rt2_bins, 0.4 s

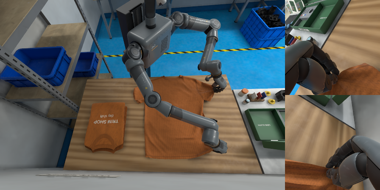R 771 -225 49, -5 -2 -100, 91 42 -5, 0, tips 18 44 121, 24 58 125, 6 55 124, -13 50 121. L 574 122 83, -7 -2 -100, -98 -17 7, 0, tips 16 -45 120, 24 -56 124, 6 -55 124, -13 -50 121. Base. Camera 565 -568 957, -38 30 -87, 73 68 -8

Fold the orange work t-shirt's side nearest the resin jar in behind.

0 124 123 140 128 129 134 255 128 128 128 128 128 128 128 128 128 128 128 128 120 121 152 128 131 136 255 128 128 128 128 128 128 128 128 128 128 128 128 128 128 128
